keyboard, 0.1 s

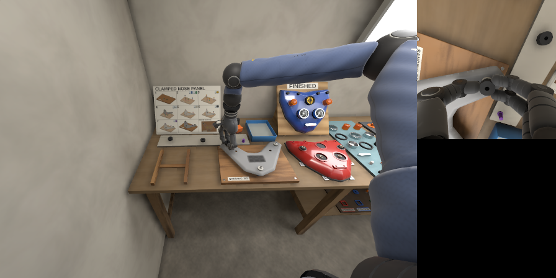R 100 528 594, 0 100 0, -30 0 95, 18, tips 0 -22 158, 15 18 159, -15 19 160. Base. Camera 598, 0 64 77, 100 0 0

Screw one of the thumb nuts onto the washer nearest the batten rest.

> e4 x15
